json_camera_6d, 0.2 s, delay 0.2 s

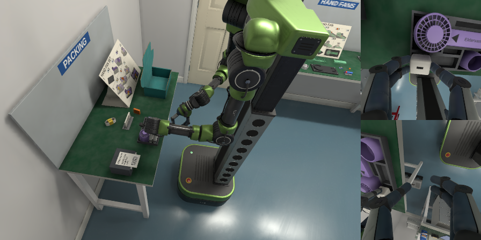R -12 33 1282, -31 76 56, 94 15 32, 39, tips 0 -28 145, 12 27 146, -12 27 147. L -157 99 1222, -14 57 81, 13 -80 59, 36, tips 0 25 145, 12 -27 146, -12 -28 146. Base. Camera 1083, 8 -63 -78
{"right": {"position": [-0.012, 0.033, 1.282], "rotation": [-0.156, -0.629, 0.762, 0.936, 0.152, 0.317], "gripper": 0.039, "thumb": [0.000, -0.028, 0.145], "index": [0.012, 0.027, 0.146], "middle": [-0.012, 0.027, 0.147]}, "left": {"position": [-0.157, 0.099, 1.222], "rotation": [-0.983, -0.182, -0.036, 0.126, -0.799, 0.588], "gripper": 0.036, "thumb": [0.000, 0.025, 0.145], "index": [0.012, -0.027, 0.146], "middle": [-0.012, -0.028, 0.146]}, "base": [0.000, 0.000, 0.000]}

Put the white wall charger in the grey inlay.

{"right": {"position": [-0.012, 0.033, 1.282], "rotation": [-0.156, -0.628, 0.762, 0.936, 0.152, 0.317], "gripper": 0.038, "thumb": [0.000, -0.028, 0.145], "index": [0.012, 0.027, 0.146], "middle": [-0.012, 0.027, 0.147]}, "left": {"position": [-0.156, 0.106, 1.227], "rotation": [-0.974, -0.212, -0.081, 0.133, -0.824, 0.550], "gripper": 0.021, "thumb": [0.000, 0.010, 0.140], "index": [0.012, -0.014, 0.142], "middle": [-0.012, -0.015, 0.142]}, "base": [0.000, 0.000, 0.000]}
